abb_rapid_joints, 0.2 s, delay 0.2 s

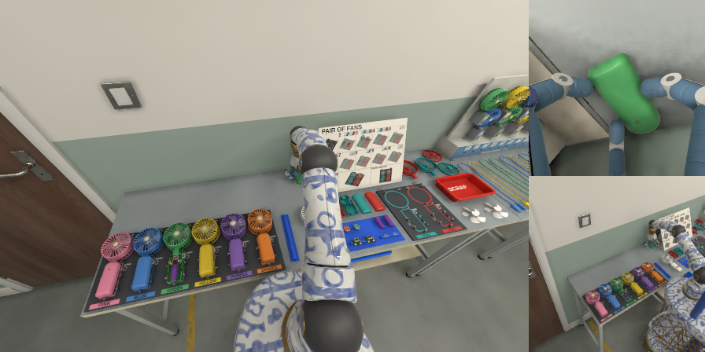R joints 15 64 3 54 -13 60 -37, 664 -185 12, 0 -16 -99, 87 49 -8, 55, tips 0 -35 136, 30 18 137, -31 18 137. Torso joints 504. Base. Camera 19 134 730, 68 -14 -72, -20 -98 0
MoveAbsJ [14.5,63.8,2.6,54.3,-13.3,60.3,-36.8], vmax, fine, tool0;
g_MoveTo 54.8;
Set_thumb [0.0,-35.2,136.4];
Set_index [30.3,17.8,136.5];
Set_middle [-31.1,17.8,137.0];
Set_torso [504.2];
Set_base [0.0,0.0,0.0];

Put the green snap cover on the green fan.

MoveAbsJ [12.3,62.7,2.5,56.4,-13.3,59.6,-34.4], vmax, fine, tool0;
Set_thumb [0.0,-35.3,136.5];
Set_index [31.3,17.8,136.5];
Set_middle [-30.9,17.9,137.1];
